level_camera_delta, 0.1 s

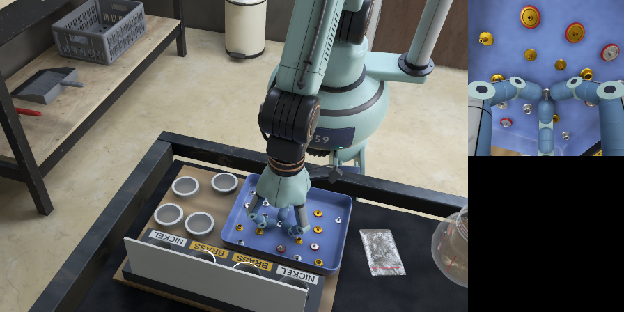R 86 655 552, 0 100 -1, -35 -1 -94, 12, tips 0 -14 132, 12 7 132, -12 7 132. Base. Camera 668, 0 66 75, 100 0 0

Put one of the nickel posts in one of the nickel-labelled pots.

R500500500500500500491t500505500i496498500m504498500 B500500500
